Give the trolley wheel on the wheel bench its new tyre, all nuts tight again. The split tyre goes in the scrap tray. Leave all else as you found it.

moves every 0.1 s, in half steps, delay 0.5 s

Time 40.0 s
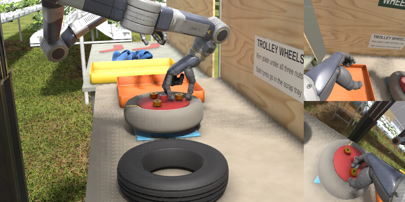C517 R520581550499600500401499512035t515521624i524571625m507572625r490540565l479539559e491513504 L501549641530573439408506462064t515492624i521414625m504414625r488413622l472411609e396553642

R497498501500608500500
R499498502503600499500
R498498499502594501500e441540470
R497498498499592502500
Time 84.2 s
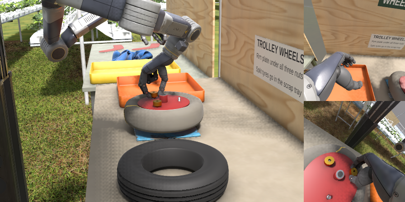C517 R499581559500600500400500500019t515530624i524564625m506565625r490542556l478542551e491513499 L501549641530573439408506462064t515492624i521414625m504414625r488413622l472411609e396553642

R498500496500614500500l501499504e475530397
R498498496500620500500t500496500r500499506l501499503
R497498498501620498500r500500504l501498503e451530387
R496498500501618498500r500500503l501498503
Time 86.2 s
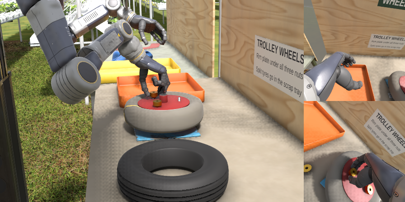C517 R498581559499600501594500535026t515527624i523567626m507567625r490540566l479539559e452549475 L501548640530573439408506462064t515492624i521414625m504414625r488413622l472411609e396553643

R500496496500392500500t503528490i498486496m500487495r500500497e542424402
R501496498500396500500r500500497l501500497
R503496499500402500500t501527490i498485496m499486495r500500497
R502496501502410501500i498485495r500500497
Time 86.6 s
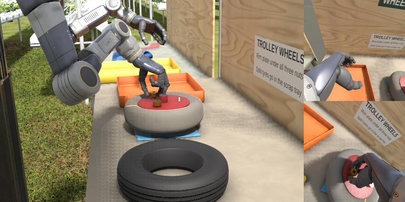C517 R498581559500600500599500516024t515527624i524566625m506566625r490540566l478539560e450552483 L501549641530573439408506462064t515492624i521414625m504414625r488413622l472411609e397553643

R499496502502414501500t501527489r500500497l500500498
R500496500500414500500
R500496500501412498500i498486495r500501497l500500498
R499498502503412499500
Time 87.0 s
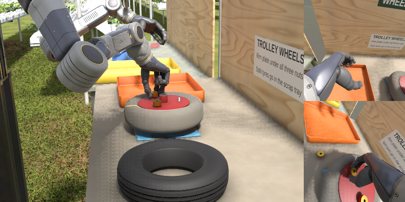C517 R498581559500600499566501575019t516531624i523565625m506565624r490540563l479539557e459538464 L501548640530573439408506462064t515492624i521414625m504414625r488413622l472411609e396553643

R497498501502404501500r500501498l500501498
R498498499499390502500
R500500500500382500500e562474604
R500500500500380500500r499501499l500501499
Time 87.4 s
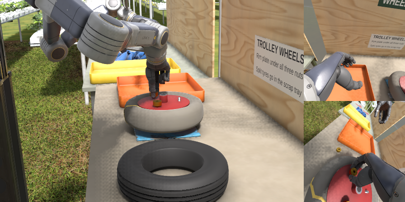C517 R498581559500600499506501600019t516530624i524564625m506564625r490540560l479539554e472521462 L501549641530573439408506462064t515492624i521414625m504414625r488413622l472411609e396553643

R498500499500380500500e542466618
R498500499500380500500
R498500499500398500500t502527489r500502499l500501499e517472594
R498500499500424500500
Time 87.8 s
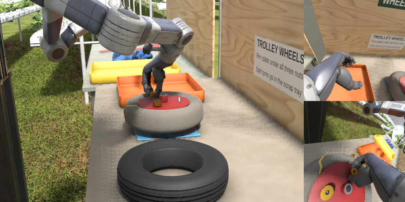C517 R499581559500600499429500571019t515531624i524564625m506564625r490541557l478540552e481520475 L501549641530573439408506462064t515492624i521414625m504414625r488413622l472411609e396553643

R498500496500454500500
R498498496
R498494496499496497500
R497492498
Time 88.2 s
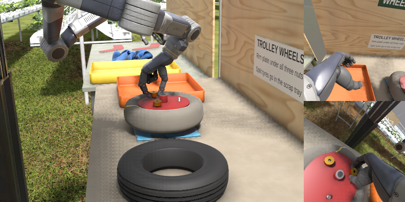C517 R499581559500600500400500490019t515531624i524564625m506564625r490542556l478541551e490513499 L501549641530573439408506462064t515492624i521414625m504414625r488413622l472411609e396553642

R497494498500500500500
hold
hold
hold
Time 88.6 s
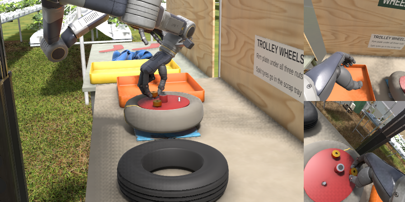C517 R499581559500600500407500463019t515531624i524564625m506565625r490543556l478542550e492510507 L501549641530573439408506462064t515492624i521414625m504414625r488413622l472411609e396553643

R499482497500506500500
R494466499500514500500
R471464513500534500500e502492473
R443470529500552500500e498504464
R419482543500562500500e492520458
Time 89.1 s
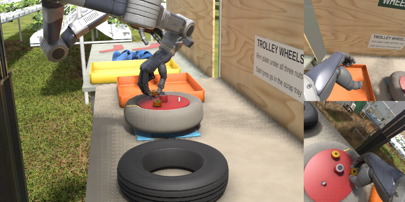C517 R499580559500600500407500462019t515531624i524564625m506565625r490543556l478542550e492510507 L501549641530573439408506462064t515492624i521414625m504414625r488413622l472411609e396553643

R405496551500566500500e487532460
R401506553500572500500e482538459
R405518551502576501500e478540459
R427550536502578501500e469550454
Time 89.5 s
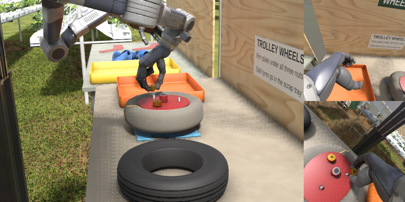C517 R496575560500600500403500475019t515531624i524564625m506565625r490543556l478542550e492508504 L501549641530573439408506462064t515492624i521414625m504414625r488413622l472411609e396553643

R454580522503578499500e461558451
R478600510503574499500e454562452
R492604502503566499500e452558460
R498588499500552500500
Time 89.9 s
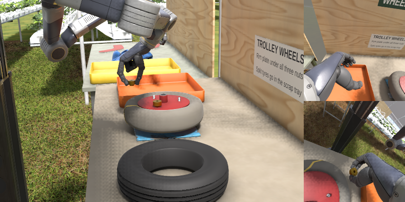C517 R478574571500600499403501524019t515531624i524564625m506565625r490543556l478542550e490514495 L501549641530573439408506462064t515492624i521414625m504414625r488413622l472411609e396553643

R499566497500538500500
R499544497501522498500
R498526499
hold
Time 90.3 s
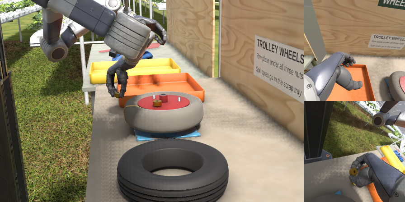C517 R467589578500600500431500573019t515531624i524564625m506565625r490543556l478542550e482525486 L501549641530573439408506462064t515492624i521414625m504414625r488413622l472411609e396553643

hold
R499504497
hold
Rt502521493i498490497m500490496
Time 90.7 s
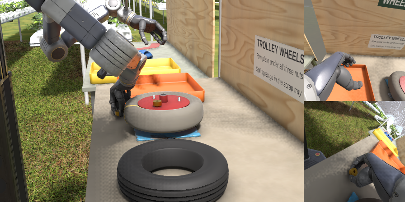C517 R467604578499600500456500590019t515531624i524564625m506565625r490543556l478542550e475534481 L501549641530573439408506462064t515492624i521414625m504414625r488413622l472411609e396553643

R499502497500502500500t501507498i499496499m500496499
R499502497500506500500t500499500i500501500m500501500
R499500497498506499500t500498500i500502500m500502500
R499496497498508499500t500497500i500503500m500503500
R497478498500514500500t500496500i500504500m500504500
R497458498500524500500t500488500i500511500m500511500r500498503l501498504e501488479
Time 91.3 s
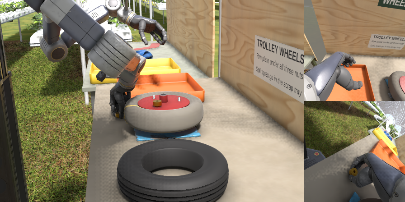C517 R467605578500600500456500590019t515531624i524564625m506564625r490543556l478542550e474534481 L501549641530573439408506462064t515492624i521414625m504414625r488413622l472411609e397553643

R498430496500540500500i500509500m500509500r500496505l501497504e494490471
R498408496500556500500r500499505l500499504e477506468
R502396492500568500500t501497500r500499503l500499502
R512398484500576500500m501501500r500500502l500500502
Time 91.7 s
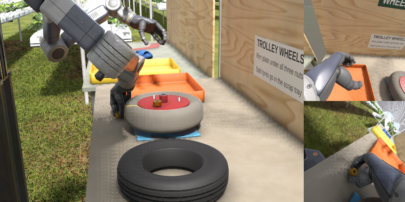C517 R467605578500600500461500592024t514528624i524567625m506567625r490543556l478542550e474534480 L501549641530573439408506462064t515492624i521414625m504414625r488413622l472411609e397553643

R535422460500580500500r500500502
R554450437500580500500r500500502l501500502
R566478420498576499500r500500502
R571496412497572501500r500500502l501500502
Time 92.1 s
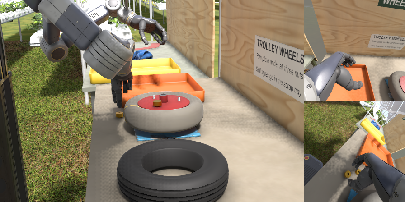C517 R467591577500600500489500599045t514517624i524576625m506577625r490540560l478539554e471534474 L501549641530573439408506462064t515492624i521414625m504414625r488413622l472411609e396553643

R575502409499572502500r500500502l500500502
R574502411499570502500r500500502e455510482
R570502414497566501500e466510491
R563502421497560501500e474512501
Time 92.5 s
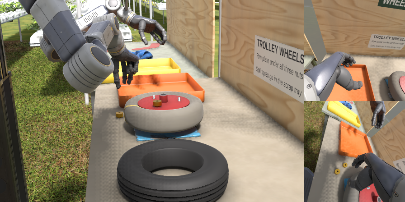C517 R474573569500600501546499589046t515516624i524577625m507578625r490541563l478539556e459541469 L501549641530573439408506462064t515492624i521414625m504414625r488413622l472411609e397553643

R547502440498546499500l501500501e484512507
R531502460498530499500e493508508
R514502480498516499500
hold
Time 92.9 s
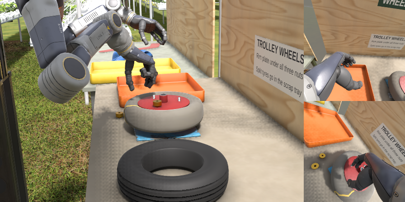C517 R490572550500600501585500552046t515516624i524577625m507578625r490541565l478539559e447544463 L501549641530573439408506462064t515492624i521414625m504414625r488413622l472411609e397553643

hold
hold
hold
hold
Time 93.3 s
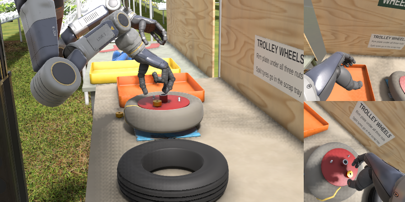C517 R501573537500600500598500519046t515516624i524577625m507578625r490541566l479539560e442546464 L501549641530573439408506462064t515492624i521414625m504414625r488413622l472411609e397553643

R497500501
hold
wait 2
R498512499t500505500i500496500m500495500
R498524499501498503500
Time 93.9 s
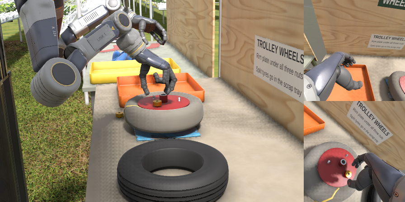C517 R501573536500600500599500517046t515516624i524577625m507578625r490541566l479539560e442547464 L501549641530573439408506462064t515492624i521414625m504414625r488413622l472411609e397553643

R498532499t500501500i499500500m500499500
R497534498500500500500t500508499i499497500m500497499r500500499l500500499
R498526499t500501500i500499500m500499500r500499500l500499500
R498516499t500506499i500496499m500496499r500500499l500500499
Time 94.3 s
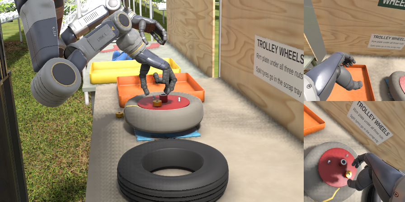C517 R501573537501600500598499517046t515516624i524577625m507578625r490541566l479539560e442547464 L501549641530573439408506462064t515492624i521414625m504414625r488413622l472411609e397553643

R498508499t500500501i501498501m500498501r500500501l500500501
R498502499t500508501i500490501m500490501
R498498499t500506500i500498500m500497500r499500500l501500500
Rt501520495i499490497m499490496r500500497l500500497
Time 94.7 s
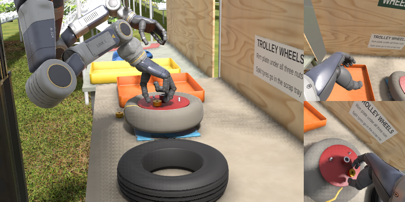C517 R501580537499600500598501518036t515522624i523573625m507573625r490541565l479539559e440547464 L501549641530573439408506462064t515492624i521414625m504414625r488413622l472411609e397553643

Rt500502499i500497499m500498499r500499500l500500499
Rt501512497i499491499m500492499r500500499l500500499
Rt502523492i498486497m500487496r500501498l500501498
R498498499500496500500t503530488i498484495m499485494r500500497l501501497
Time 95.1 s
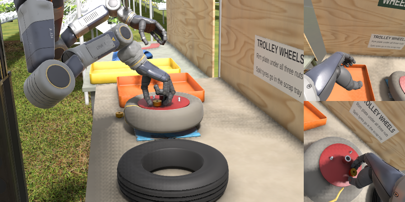C517 R501582537499600500598501518026t515526624i524567626m507567626r490540566l479539560e439547464 L501549641530573439408506462064t515492624i521414625m504414625r488413622l472411609e397553643

R497498498500476500500t503530488r500500497
R498496496500454500500t503531488i498485495m499486494r500500497l501501498
R499496497500430500500l500500498e535424430
R501494498502412501500r500500497l500500498
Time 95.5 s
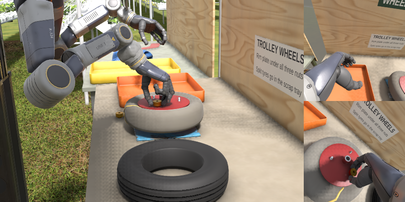C517 R501582537500600500598500518022t515528624i524565625m506565625r490540565l479539558e439547464 L501549641530573439408506462064t515492624i521414625m504414625r488413622l472411609e397553643

R501494498502410501500
R500494500503416499500t502529488i497484494r500501497l500501498
R499494502503422499500e564414489
R499496502501424498500
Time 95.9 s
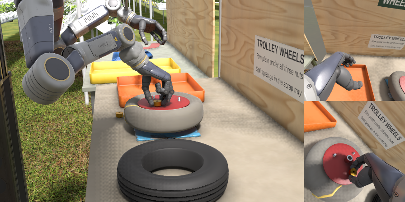C517 R501582537499600500591501541019t516529624i524563625m506564625r490540561l479540555e440543458 L501549641530573439408506462064t515492624i521414625m504414625r488413622l472411609e397553643

R499496502501422498500t501529488r500501499l500501499
R496496502502420501500
R495498501502412501500
R496498502500396500500t498528489r499501499
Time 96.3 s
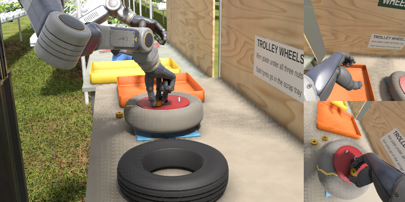C517 R501582536499600499548501588019t517530624i525563625m506563625r490541558l478541553e453520445 L501549640530573439408506462064t515492624i521414625m504414625r488413622l472411609e396553643

R497498501500384500500e581488579
R497498501500380500500
R497498501500380500500t499527490i497485495m500488495e576476599
R497498501501380498500t499526490
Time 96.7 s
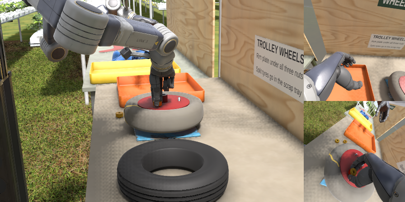C517 R501582536500600500491500600018t518530624i524563625m506563625r490542557l478542551e463514448 L501549640530573439408506462064t515492624i521414625m504414625r488413622l472411609e396553643

R497500501501380498500i497486495m500489495e554472602
R497500501498380499500t499525490
R497500501498392499500t499514496i499492498m500494498e529474580
R497500501500418500500t500501500i500499500m500499500
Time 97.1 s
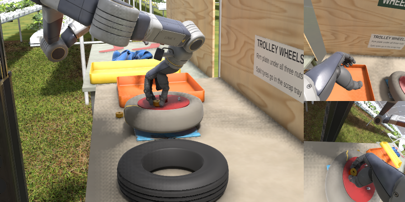C517 R501582537499600500419499558018t517529624i524563625m506563625r489542556l478542551e478513464 L501549640530573439408506462064t515492624i521414625m504414625r488413622l472411609e396553643

R498500499501458498500t500499500i500501500m500501500
R498500499499508497500t499498500i500502500m500503500
R499502497499554497500t499497500i500503500m500504500e493510473
R500502496500592500500t499494500i499506500m500507500r500499502l500499501
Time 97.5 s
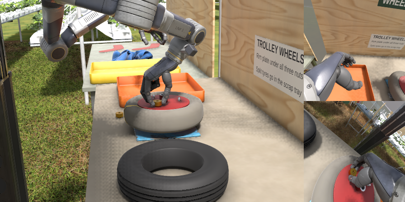C517 R501582537499600501401499483019t517529624i524563625m506563625r489542556l478542551e490507484 L501548640530573439408506462064t515492624i521414625m504414625r488413622l472411609e396553642

R500498496500612500500t499494500i499507499m500506500r500500504l500498504e470524422
R499498495498618499500t499496500i499505500r500499503l501498505
R496498495500618500500i500502500r500499506l501499503e446524403
R495498497500618500500l501500502
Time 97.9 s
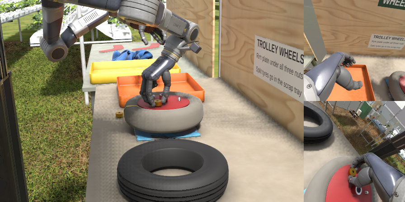C517 R501581537499600500412499453023t517527624i525566626m506565626r489542556l478542551e492506490 L501549641530573439408506462064t515492624i521414625m504414625r488413622l472411609e396553642

R496498500500618500500r500499505l500500502e425520407
R497498501500618500500
R497498501500612500500l500500502e426504428
R497498501500598500500r500500501
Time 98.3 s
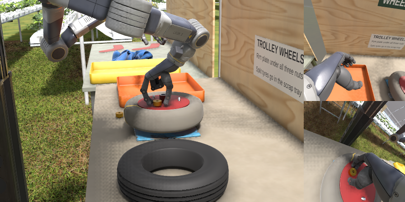C517 R501582537500600500408500539036t516521624i524573626m506572625r490542560l478540555e485510474 L501549641530573439408506462064t515492624i521414625m504414625r488413622l472411609e396553643

R498498499500586500500
R505498499500582500500l501500501e458514477
R510498499498580499500m498503500e453540489
R510502499498578499500m498505501l501499501e451562504
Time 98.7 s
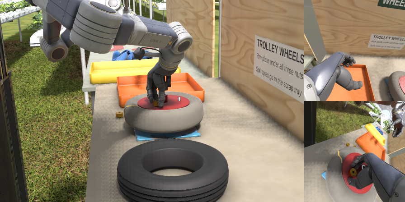C517 R501581537499600500473500596037t516521624i524573626m506572626r490540565l478540557e469515454 L501549640530573439408506462064t515492624i521414625m504414625r488413622l472411609e396553643

R504504500498580499500t499508500i500494500m499501501
R496502500498588499500t499511500m500501500
R494500499498594499500t500507500i500494500
R494500499498584499500t500499500i500494500m500501500
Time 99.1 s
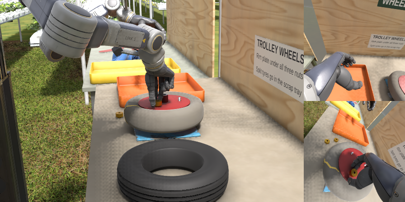C517 R500581537499600500536500593035t516521624i524573626m507568625r490540566l478540559e458515445 L501548640530573439408506462064t515492624i521414625m504414625r488413622l472411609e397553643

R496502500497562501500t501506498i499496499m500496499
R498504499497516501500t502517494i498492497m500490497r500500497l500500498
R500502496497468501500t503527490i498488495m500486495l501500497
R501500494499434502500t502522492i499490496m500490497
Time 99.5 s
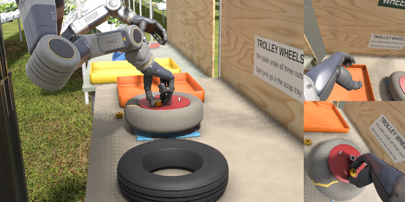C517 R501581537500600501584500555028t514527625i524568626m506572625r490540566l479539559e446532450 L501549641530573439408506462064t515492624i521414625m504414625r488413622l472411609e397553643

R503498495500412500500t501524491i499489496m500491497r500500497l501501497e554396425
R505496496500408500500t501526490i498488496m500490497
R504498498501416498500r500500497l500500498
R503498499503424499500r500500497l500500498
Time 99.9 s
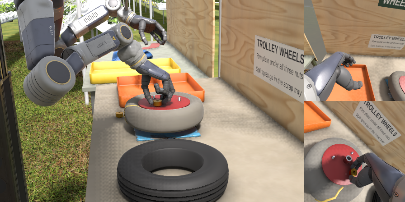C517 R501581537500600501597500525022t515530624i524564625m506568624r490540566l479539559e440545461 L501549641530573439408506462064t515492624i521414625m504414625r488413622l472411609e397553643

R503498499501426498500t500527489l500500498e552438503
R504498500501424498500
R501498503503422499500t499526489r500501498l500501498
R501500503502416501500
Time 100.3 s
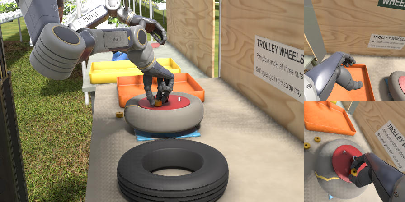C517 R501581537499600499567501574018t517531623i524563624m506566624r490540562l479540555e450526447 L501548640530573439408506462064t515492624i521414625m504414625r488413622l472411609e397553643

R501500503500402500500
R501500503500386500500t498526490m499490496r500501499l500501499e576496575
R501500503502380501500e584484589
R500500504502378501500
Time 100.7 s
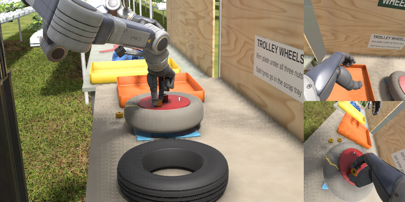C517 R501581536500600499511501599018t518531623i524563625m506566624r490540559l479540553e461512446 L501548640530573439408506462064t515492624i521414625m504414625r488413622l472411609e397553643

R499500506502378501500r500501499e569476604
R499502506502378501500
R497502505502378501500e546470599
R494502506502384501500t498518494i499492498m501492497
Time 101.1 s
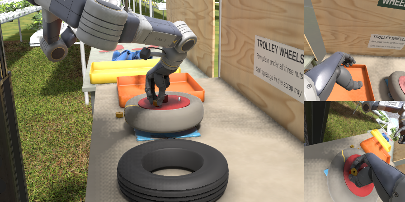C517 R501581536500600499449501586018t517532623i524563625m506566624r490541557l478541552e472514457 L501548640530573439408506462064t515492624i521414625m504414625r488413622l472411609e397553643

R494502506500408500500t499506498i500498499m500498499
R492502505499436502500t500499500i500501500m500501500e510488541
R493502503501466503500t500498500i500502500m499502500e506490525
Rt499498500i500503500m500504500
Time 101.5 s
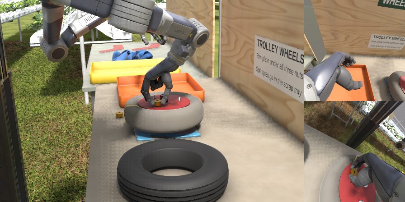C517 R502581536500600500400500502018t516532623i524563624m505566624r490542556l478542551e487509478 L501549640530573439408506462064t515492624i521414625m504414625r488413622l472411609e396553643

Rt499496499i500505500m500505500r500500501
Rt498493500i499507500m501504501r500499502l500499501
Rt498493500m501502501r500498506l501498505
R497498498500504500500t498496501r500499505l500499504
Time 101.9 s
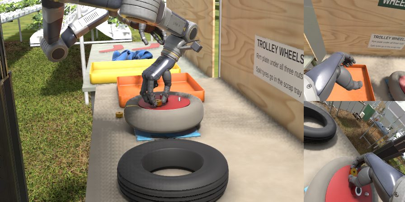C517 R502581536500600500414500448020t517530624i524564625m505567624r490542556l478542551e492504491 L501549641530573439408506462064t515492624i521414625m504414625r488413622l472411609e396553642

R498500499500524500500i500501501l500499503
R498500499500552500500r500500502l501498503
R499498497501584498500r500500502l501498503e484518449
R500498496500606500500
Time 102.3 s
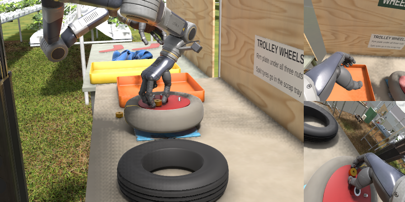C517 R501582537499600500417499444032t516524623i524570625m506572624r490541558l478541552e492504492 L501549641530573439408506462064t515492624i521414625m504414625r488413622l472411609e396553642

R498498496500616500500r500500502e462524412
R498498496500618500500r500500502l500501501
R497498498500620500500e438522400
R496498500500620500500l500501501
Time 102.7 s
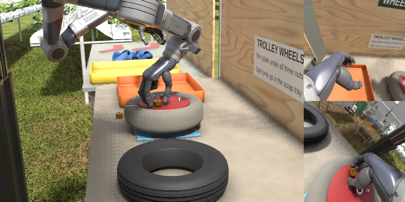C517 R501582537499600500405499469036t515521624i524573626m506572625r490541562l479539557e491506489 L501549641530573439408506462064t515492624i521414625m504414625r488413622l472411609e396553642

R496498500500618500500r500500501e421512409
R496496500500614500500
R497496501500600500500
R499498502500586500500e461484460
